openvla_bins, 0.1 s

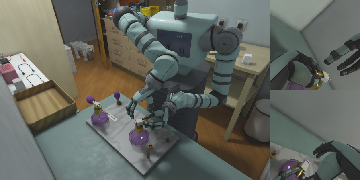R 25 85 616, 4 82 57, -95 20 -23, 63, tips 12 1 104, 20 77 105, 5 77 105. L 40 122 646, -98 10 -17, -19 -71 68, 4, tips 12 -31 105, 20 -49 105, 5 -46 105. Base. Camera 591, -4 -82 -57

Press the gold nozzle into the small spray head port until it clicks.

128 128 128 128 128 128 199 128 128 128 128 128 128 128 128 128 128 128 128 128 128 128 0 128 128 128 128 128 128 128 128 128 128 128 128
